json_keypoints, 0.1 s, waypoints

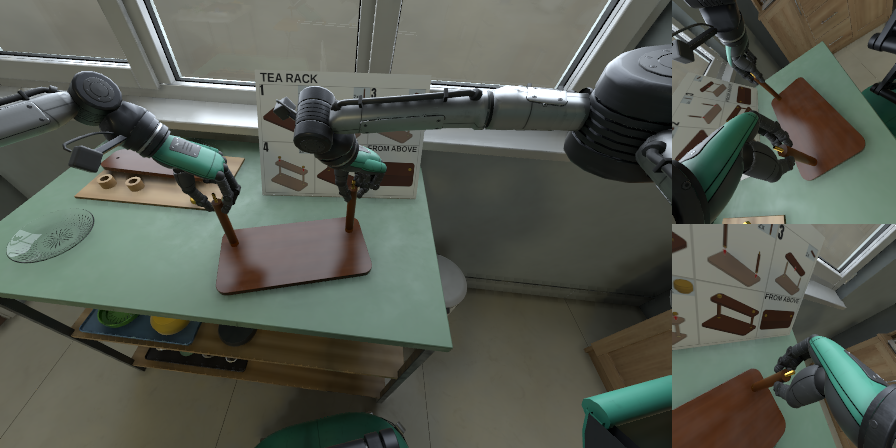R 526 -139 132, 1 0 -100, 51 -86 0, 10, tips 14 33 124, 25 58 125, 6 59 125, -10 42 56, -22 41 51. L 534 128 134, 1 0 -100, 6 100 0, 11, tips 16 -35 124, 24 -62 125, 6 -61 125, -10 -42 56, -22 -42 51. Base. Head -11 41. Camera 137 -17 492, 65 -15 -75, -20 -98 3
{"right": {"points": [524.6, -139.5, 251.7, 518.1, -125.9, 131.7, 533.8, -152.1, 131.8], "thumb": [14.2, 33.1, 123.8], "index": [24.5, 58.3, 125.3], "middle": [6.1, 58.8, 125.2], "ring": [-9.8, 41.9, 56.2], "little": [-21.7, 41.3, 51.1]}, "left": {"points": [532.7, 127.2, 253.6, 534.6, 143.1, 133.7, 532.6, 112.0, 133.6], "thumb": [15.6, -35.0, 123.9], "index": [23.5, -61.9, 125.4], "middle": [6.1, -60.6, 124.9], "ring": [-9.8, -42.5, 56.2], "little": [-22.0, -41.7, 51.0]}, "base": [0.0, 0.0, 0.000], "head": [-0.200, 0.720]}

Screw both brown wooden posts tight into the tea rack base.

{"right": {"points": [525.0, -139.5, 251.9, 527.3, -130.1, 131.9, 524.4, -149.9, 132.0], "thumb": [18.1, 46.1, 119.8], "index": [22.3, 50.9, 123.4], "middle": [5.9, 52.1, 122.3], "ring": [-9.9, 42.1, 55.9], "little": [-21.1, 40.5, 51.7]}, "left": {"points": [534.3, 126.5, 253.9, 541.9, 132.9, 133.9, 528.3, 118.3, 133.9], "thumb": [15.9, -47.3, 120.0], "index": [22.3, -54.6, 123.2], "middle": [6.0, -55.6, 122.8], "ring": [-9.9, -42.7, 56.0], "little": [-21.3, -40.8, 52.0]}, "base": [0.0, -0.2, 0.000], "head": [-0.197, 0.722]}
